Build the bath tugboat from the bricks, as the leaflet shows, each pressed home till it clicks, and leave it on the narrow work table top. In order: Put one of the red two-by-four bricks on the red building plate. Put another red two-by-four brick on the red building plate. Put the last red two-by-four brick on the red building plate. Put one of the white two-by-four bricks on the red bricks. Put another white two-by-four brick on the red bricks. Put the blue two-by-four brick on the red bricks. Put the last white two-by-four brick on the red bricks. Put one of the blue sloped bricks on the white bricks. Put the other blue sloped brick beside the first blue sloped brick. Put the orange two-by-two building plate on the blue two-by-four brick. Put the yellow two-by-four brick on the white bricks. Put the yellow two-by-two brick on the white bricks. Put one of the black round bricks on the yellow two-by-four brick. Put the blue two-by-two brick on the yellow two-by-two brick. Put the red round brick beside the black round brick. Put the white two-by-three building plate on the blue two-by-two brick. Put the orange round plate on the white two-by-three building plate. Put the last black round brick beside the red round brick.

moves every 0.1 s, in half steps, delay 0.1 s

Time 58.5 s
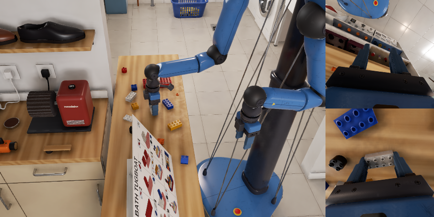C541 R486754539500600500526500403063e562686562 L576719452500600500532500405049e650679477

hold
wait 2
R500488500
R501472502
R500456507500496500500
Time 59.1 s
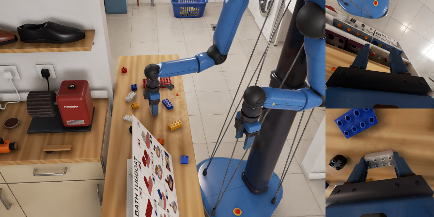C541 R486752539500600500526500403063e563686562 L576719452500600500532500405049e650679477

R501448514500490500500
R502460526499478498500
R501478539500470497500
R500488544502466499500
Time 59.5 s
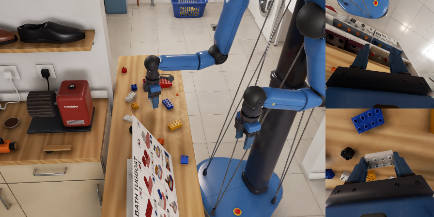C541 R486743543500600499538499407063e564687563 L576719452500600500532500405049e650679477

R500492544501464502500
R500492544500464500500
R500492544500464500500
R501490542501464502500
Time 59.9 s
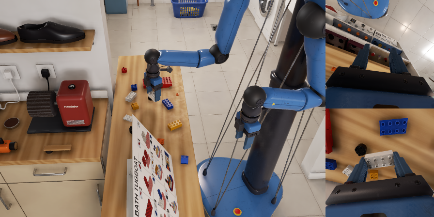C541 R486741553500600499561499421063e565687565 L576719452500600500532500405049e650679477

R502492543503464500500
R500490544502464499500
R500490544500466500500
R500490544500466500500
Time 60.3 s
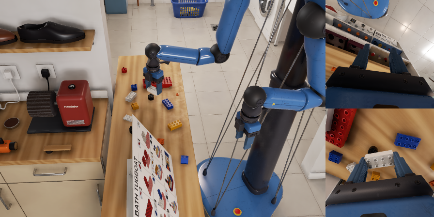C541 R486739563500600500581500441063e566687566 L576719452500600500532500405049e650679477

R502492543500464500500
R502492543500464500500
R502492543502464499500
R499494543503464500500
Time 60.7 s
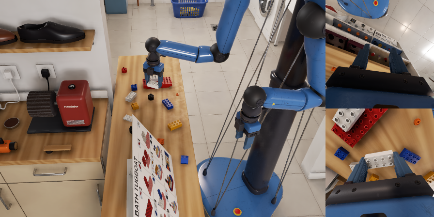C541 R487737573500600499594500465063e566687567 L576719452500600500532500405049e650679477

R500496544501464502500
R500498544500464500500
R499500543500466500500
R501504542500468500500
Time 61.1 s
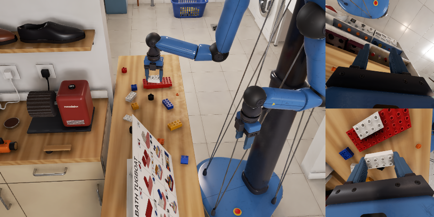C541 R487736582500600500600500492063e565687569 L576719452500600500532500405049e650679477

R501508536500470500500
R500516524500480500500
R499520513503490500500
R500514503
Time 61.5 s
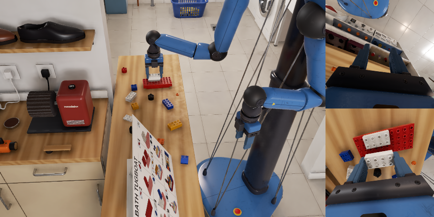C541 R487739589500600499599500511063e564687570 L576719452500600500532500405049e650679477

hold
hold
hold
R503504500
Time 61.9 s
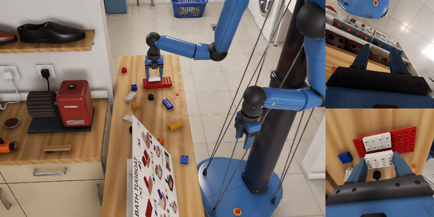C541 R487740589500600501599500512063e564687570 L576719452500600500532500405049e650679477

R503510500
R500516500
R500520500
R500518503
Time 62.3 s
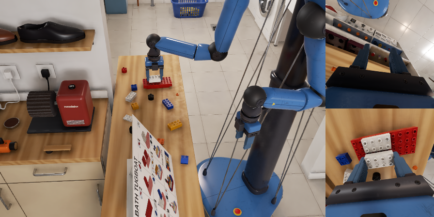C541 R487744589500600500599500512063e565687570 L576719452500600500532500405049e650679477

R500512503
R500508503
R501506502
R500508500
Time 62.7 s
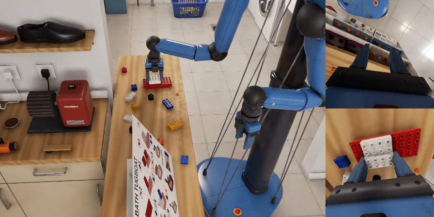C541 R487746590500600500599500512063e565687570 L576719452500600500532500405049e650679477

R500514500
R500522500
R500530500
R500518500
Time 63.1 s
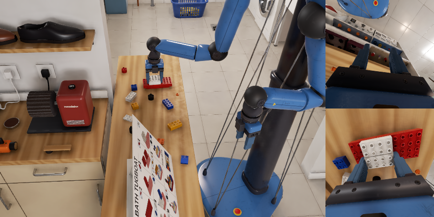C541 R487747590499600501599501512063e564687570 L577719452500600500532500405049e650679477

R502502499499498498500
R502500499
hold
hold
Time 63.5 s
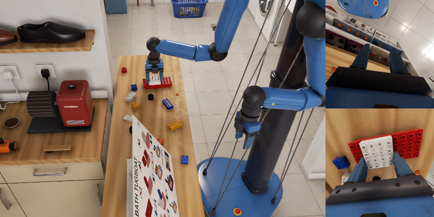C541 R487747590500600500599500512063e565687570 L576719452500600500532500405049e649679477

hold
R502500499499500498512
hold
R498500501
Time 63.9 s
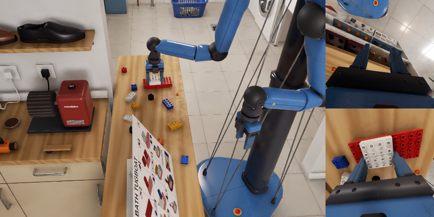C541 R487747590500600500599500512063e565687570 L576719452500600500532500405049e650679477

hold
hold
hold
R500492500
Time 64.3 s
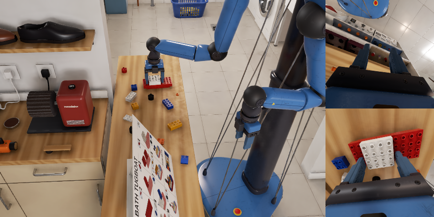C541 R487747590500600500599500512075e564687570 L576719452500600500532500405049e650679477

R500480500
R504468495500506500500
R508458484500514500500
R512464472500522500507
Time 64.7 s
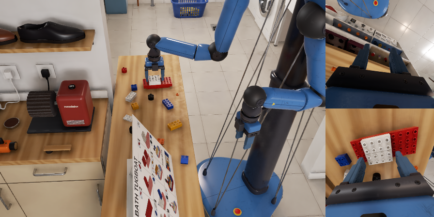C541 R488741588500600500600500507075e565687570 L576719452500600500532500405049e650679477

R516482464500530500500
R521496460500534500500
R519502459500536500500
R519504459499536498500
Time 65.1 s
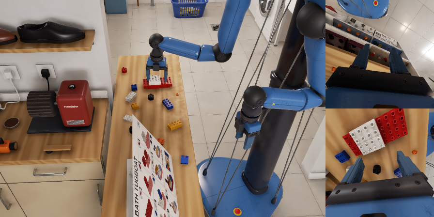C541 R492739580500600501598500482082e570688568 L576719452500600500532500405049e650679477

R518506460499534498500
R518508460500534500500
R519508459498536501500
R519508459498536501500
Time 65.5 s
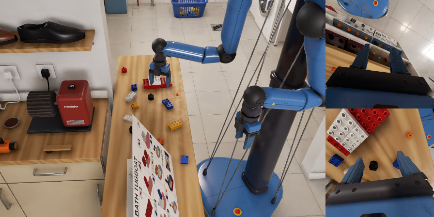C541 R496740571500600500590500456082e575688567 L576719452500600500532500405049e650679477

R518510457500534500500
R517510458500534500500
R519510459499536498500
R519508459499536498500
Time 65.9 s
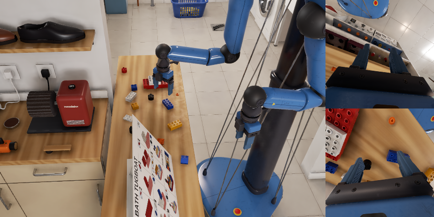C541 R500743561500600500575500434082e579688567 L576719452500600500532500405049e650679477

R518506460498534501500
R519506462498532501500
R517508463500532500500
R513510471500526500500
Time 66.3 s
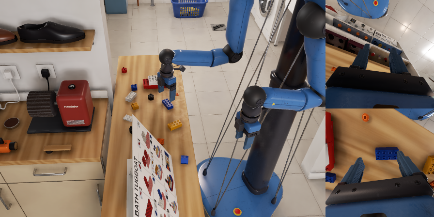C541 R504744552500600500555501417082e582688567 L576719452500600500532500405049e650679477

R507512483499516498500
R504510492
R500506497498502501500
hold
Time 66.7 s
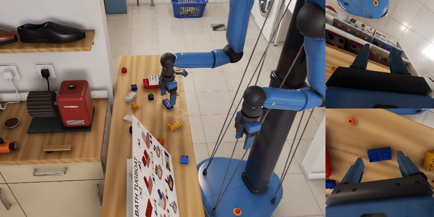C541 R505746550500600500549500413082e583688568 L576719452500600500532500405049e650679477

hold
hold
R500514500
R500528500500502500500
R499532498500504500500
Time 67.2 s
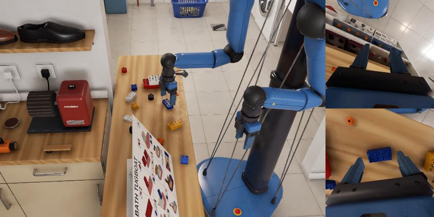C541 R505749550500600500549500413082e583688568 L576719452500600500532500405049e650679477

R499530498500504500460
R498518501500502500460
R500506500500500500460
R500502500500500500460
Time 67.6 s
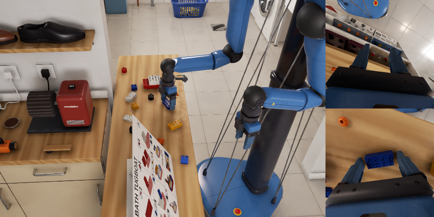C541 R504754550500600500547500412068e582688567 L576719452500600500532500405049e650679477

R500500500500500500460
R500500500500500500490
R500500500500500500490
R500500500500500500490
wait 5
R500486500
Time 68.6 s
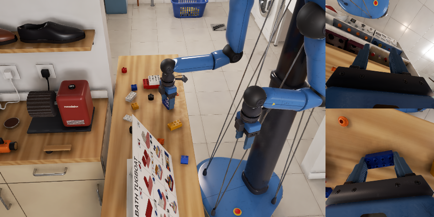C541 R505754550500600500547500412063e582688567 L576719452500600500532500405049e650679477

R498470501
R493452510500502500500
R482444526500506500500
R462456553500514500500
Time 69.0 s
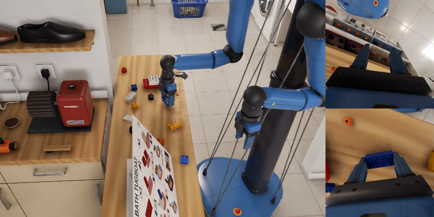C541 R503746551500600500546500411063e581688567 L576719452500600500532500405049e650679477

R445472577502520499500
R437478587502522499500
R434478590502522499500
R434480590503522500500
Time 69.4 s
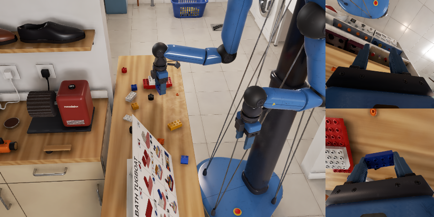C541 R491739568500600499532499405063e569687567 L576719452500600500532500405049e650679477

R436484589501522502500
R439494583501520502500
R446504576501518502500
R465514550502514499500
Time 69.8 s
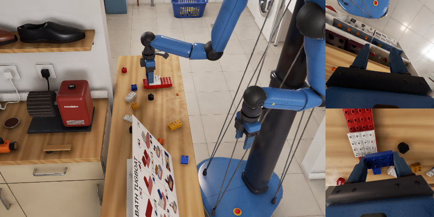C541 R478737587500600499517499401063e554685572 L576719452500600500532500405049e650679477

R482522523
R495516506501502502500
hold
R502498499
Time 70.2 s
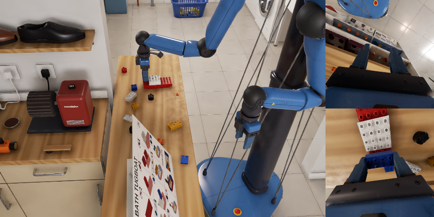C541 R474741592500600500512500401063e552684573 L576719452500600500532500405049e650679477

hold
hold
R500506500
R502512499
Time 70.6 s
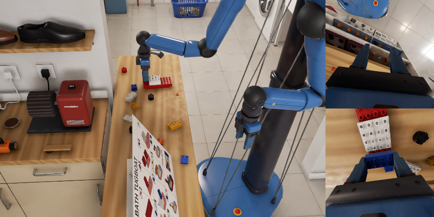C541 R474740592500600500512500401063e552684573 L576719452500600500532500405049e650679477

R502516499
R502518499500498500500
R502516499
R503512500
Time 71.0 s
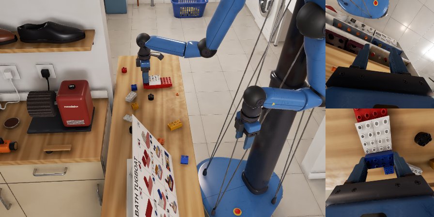C541 R475744592500600500512500401063e552684573 L576719452500600500532500405049e650679477

R503510500
R503508500
R502508499
R500514500
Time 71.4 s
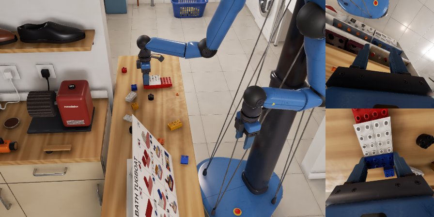C541 R475746592500600500513500401063e552684573 L576719452500600500532500405049e650679477

R500522500
R500530500
R500518500
R500502500
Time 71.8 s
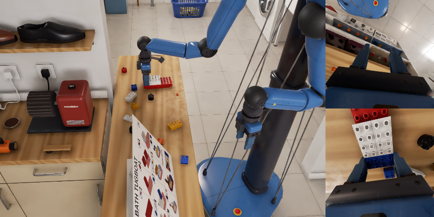C541 R475747592499600500513500401063e552684573 L577719452500600500532500405049e650679477

R500500500
hold
hold
hold
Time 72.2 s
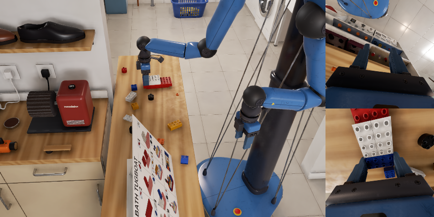C541 R475747592500600500512500401063e552684573 L576719452500600500532500405049e649679477

R502500499500500500512
hold
hold
hold
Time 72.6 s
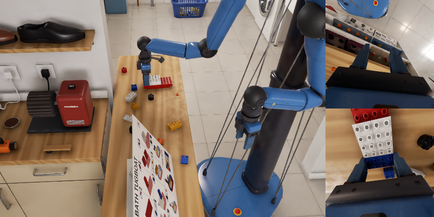C541 R475747592500600500513500401064e553684573 L576719452500600500532500405049e650679477

hold
hold
R502490499
R500478500
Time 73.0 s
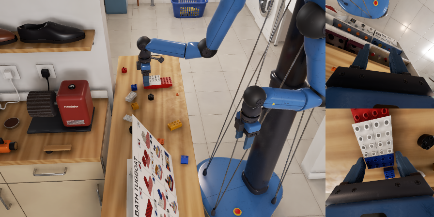C541 R475747592500600500513500401075e553684573 L576719452500600500532500405049e650679477

R500464500
R499450498500502500500
R489452485500510500507
R474466464499522498500
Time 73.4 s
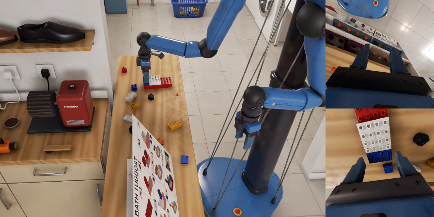C541 R475738591500600500511500401075e552684572 L576719452500600500532500405049e650679477

R462486448499532498500
R457508440500536500500
R457524437500538500500
R458530439500538500500
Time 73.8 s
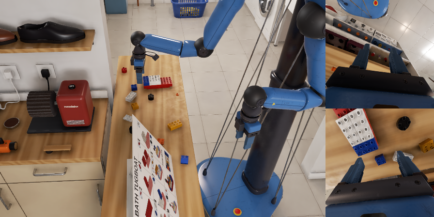C541 R466737580500600500486500401082e544681570 L576719452500600500532500405049e650679477

R459530443498536501500
R462526448498534501500
R471520460500528500500
R481520474500516500500
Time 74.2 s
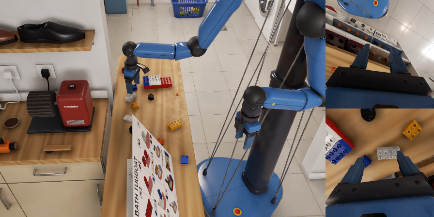C541 R458744568501600500460500408082e536678567 L576719452500600500532500405049e650679477

R492516489498508501500
R498506497
hold
hold
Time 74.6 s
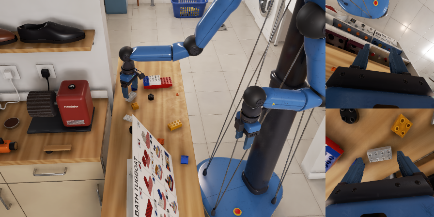C541 R456746565500600500455500411082e535677566 L576719452500600500532500405049e650679477

R502514499
R499528498
R499532498
R500530500501500502460
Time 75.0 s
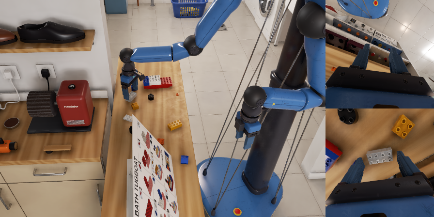C541 R456750565500600500455500411082e534676566 L576719452500600500532500405049e650679477

R503520500501500502460
R502506499500500500460
R500500500
hold
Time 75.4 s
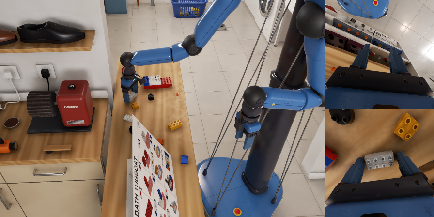C541 R456754565500600500455500411079e533676566 L576719452500600500532500405049e650679477

R500500500500500500460
R500500500500500500490
R500500500500500500490
R500500500500500500490
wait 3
R500486500
